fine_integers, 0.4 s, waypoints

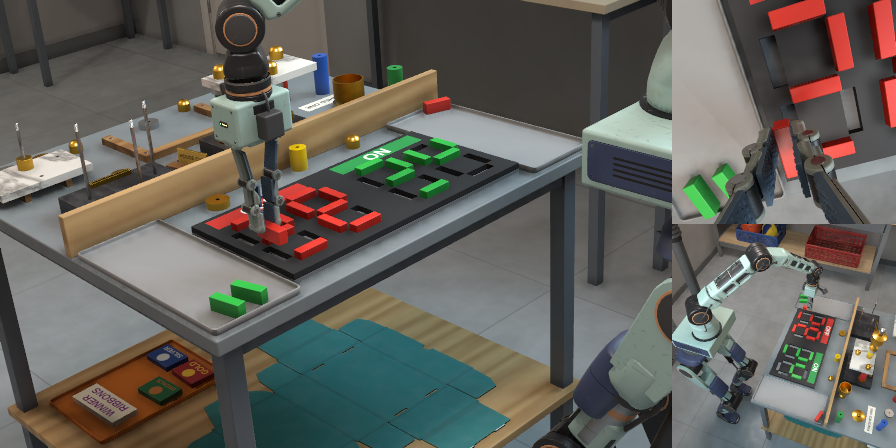R 451 430 80, -1 0 -100, -3 -100 0, 15. Base. Camera -706 1305 750, 68 -59 -43, -68 -72 -8
45115,43029,7983,-31363,488,84,1513,0,0,0

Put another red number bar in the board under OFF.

45632,42242,6793,-31466,276,-1,846,-1,21,2
